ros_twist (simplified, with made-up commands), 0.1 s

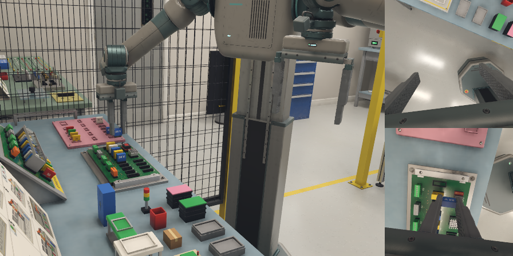R 438 -323 95, 0 0 -100, -86 51 0, 28. L 542 334 298, 0 0 -100, 0 -100 0, 128. Base. Camera 1381 531 514, -82 -48 -30, -52 86 4

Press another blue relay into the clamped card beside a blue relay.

right_twist: {linear: {x: 0.155, y: 0.174, z: 0.000}, angular: {x: 0.00, y: 0.00, z: 0.00}}
right_gripper: {position: 0.000}
left_twist: {linear: {x: 0.000, y: 0.000, z: 0.000}, angular: {x: 0.00, y: 0.00, z: 0.00}}
left_gripper: {position: 0.128}
cmd_vel: {linear: {x: 0.000, y: 0.000}, angular: {z: 0.00}}
